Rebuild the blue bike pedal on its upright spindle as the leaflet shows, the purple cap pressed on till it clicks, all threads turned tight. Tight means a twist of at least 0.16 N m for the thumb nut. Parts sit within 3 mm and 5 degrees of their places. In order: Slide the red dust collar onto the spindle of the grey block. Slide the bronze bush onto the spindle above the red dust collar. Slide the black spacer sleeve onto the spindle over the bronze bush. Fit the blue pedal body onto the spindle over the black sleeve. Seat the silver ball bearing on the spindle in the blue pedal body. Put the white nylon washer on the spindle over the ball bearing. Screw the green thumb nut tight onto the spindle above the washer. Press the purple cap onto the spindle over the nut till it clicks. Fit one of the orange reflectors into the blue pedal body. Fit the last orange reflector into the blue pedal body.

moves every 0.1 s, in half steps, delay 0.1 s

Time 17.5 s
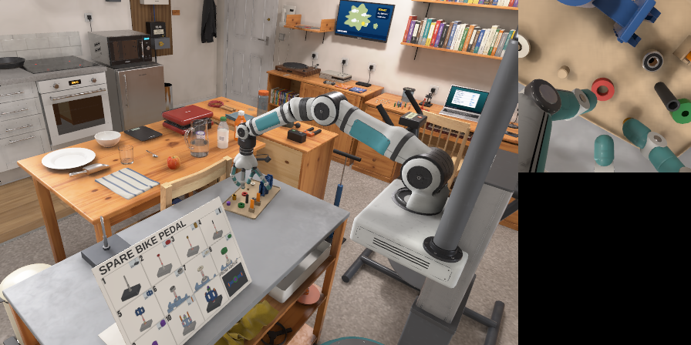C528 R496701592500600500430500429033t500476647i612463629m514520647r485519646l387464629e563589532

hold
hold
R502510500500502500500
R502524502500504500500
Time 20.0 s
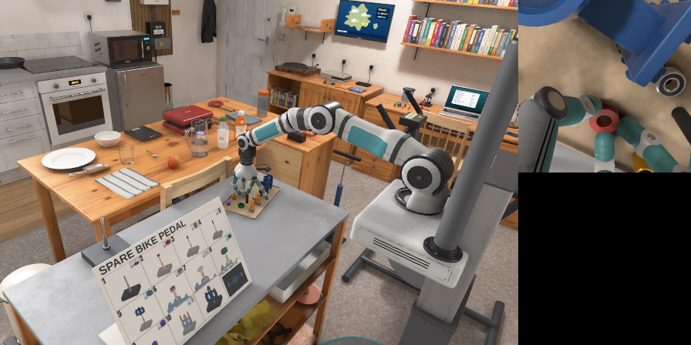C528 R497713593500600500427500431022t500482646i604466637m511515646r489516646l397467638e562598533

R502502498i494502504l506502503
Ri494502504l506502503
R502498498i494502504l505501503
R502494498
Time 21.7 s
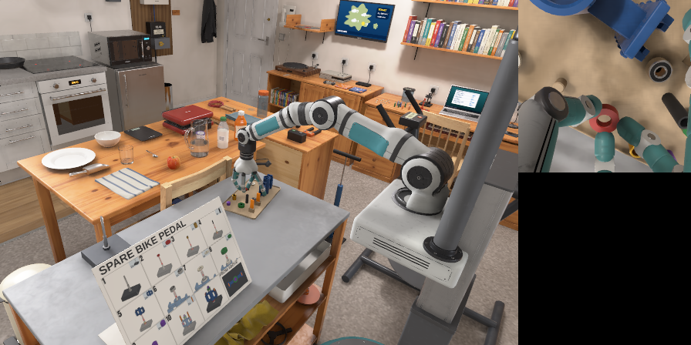C528 R496705592500600500429500430022t500482647i593470643m511515647r489516647l407469643e563593533

R469428492502480502500
R461416492502472502500
R461414490502468500500m496496498
R459412491502468500500
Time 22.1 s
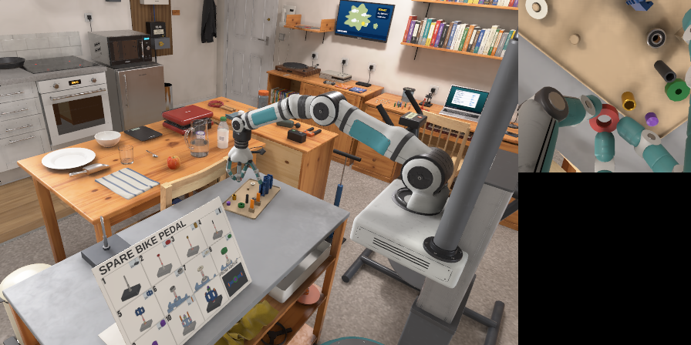C528 R488690591499600501442500419022t500482647i593470643m511515647r489516647l407469643e562589530

R461412492502470502500
R461416492502472502500
R465422492502474502500
R477442493500482500500
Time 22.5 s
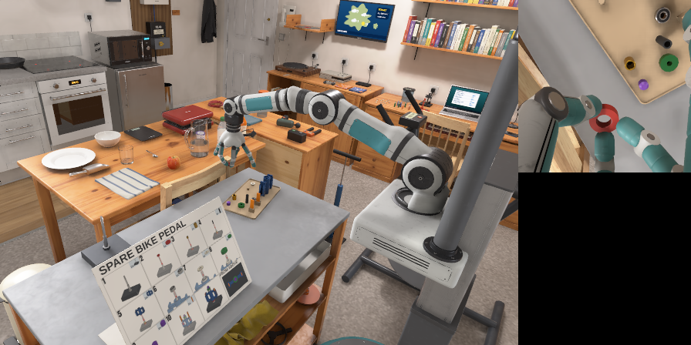C528 R480674589498600502459501409022t500482647i593470643m511515647r489516647l407469643e560587527

R486462496500490500500
R496484500
hold
R504498498
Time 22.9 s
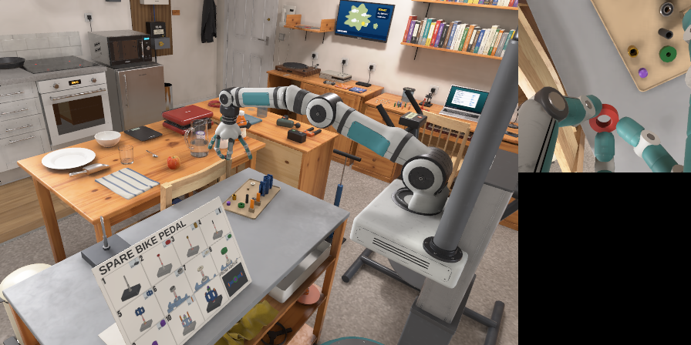C528 R476665589497600502468501405022t500482647i593470643m511515647r489516647l407469643e559589526

hold
hold
hold
R506498501
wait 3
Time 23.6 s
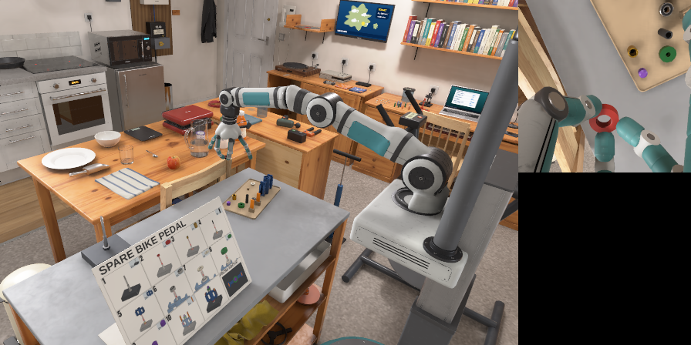C528 R476665589497600502467501405022t500482647i593470643m511515647r489516647l407469643e559589526

B500502500
B500507500
B501515500
B501523500
B501531500
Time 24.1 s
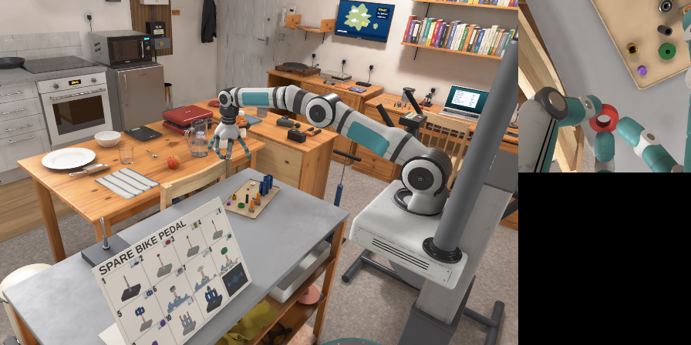C528 R475665588497600502467501405022t500482647i593470643m511515647r489516647l407469643e557589524

B501538500
B501544500
B502550500
B502555500
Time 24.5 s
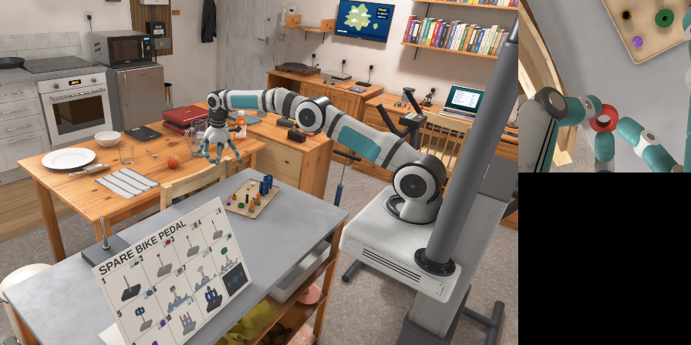C528 R464665575497600502467501405022t500482647i593470643m511515647r489516647l407469643e547589512

B502560501
B502564501
B502567500
Rt500505498m496495497r504496497 B502569500
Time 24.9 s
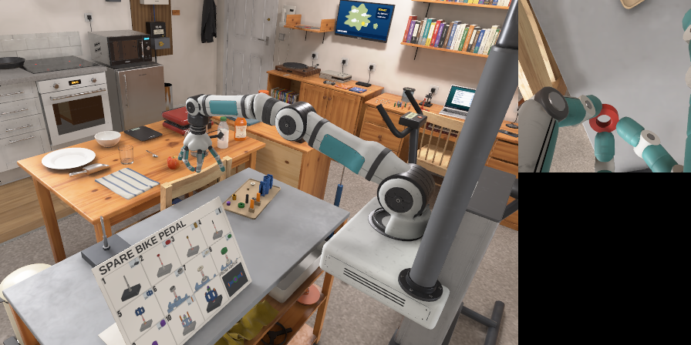C528 R447665555497600502468501405022t500482647i593470643m511515647r489516647l407469643e530589493

B503571500
B503572500
B502571500
B502569501
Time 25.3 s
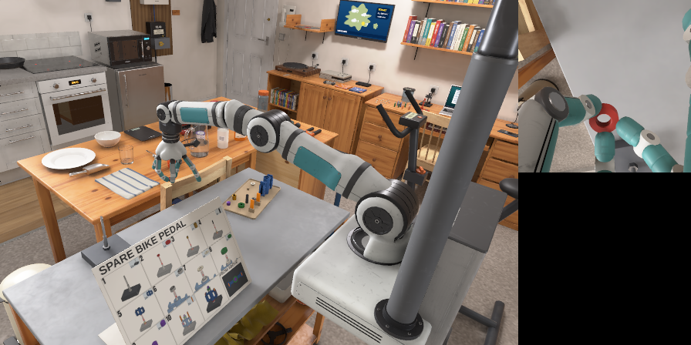C528 R427665532497600502468501405021t500482647i593470643m511515647r489515646l407469643e510589470

B502567501
B502564500
B502561500
B502556500
